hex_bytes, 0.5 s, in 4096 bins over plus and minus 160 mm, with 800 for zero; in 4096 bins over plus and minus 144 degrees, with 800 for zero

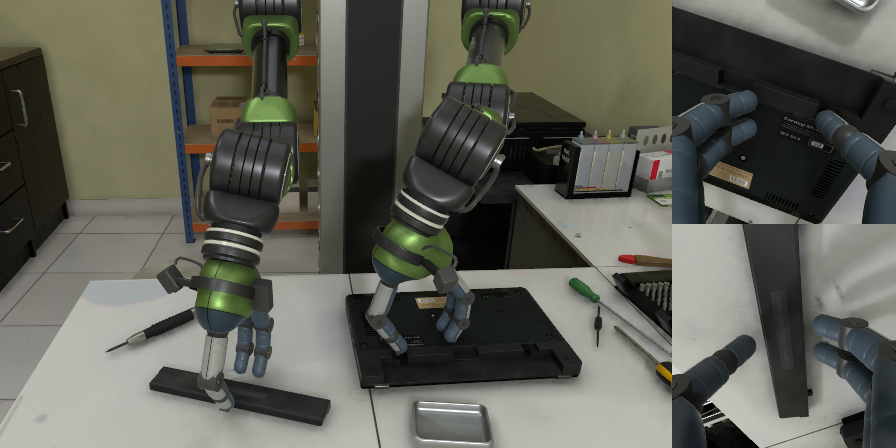R -106 428 545, 1 100 3, 30 -4 95, 43, tips 0 -30 145, 12 29 147, -12 30 147. L 108 409 610, 19 98 5, -94 20 -27, 44, tips 0 33 146, 12 -28 146, -12 -28 146. Camera 455, 0 40 92, 100 -1 0

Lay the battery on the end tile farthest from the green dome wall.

7F48146B4800800800A7A80080080080080080080080080080C73E69D800800800B018007D87F8800800800800800800
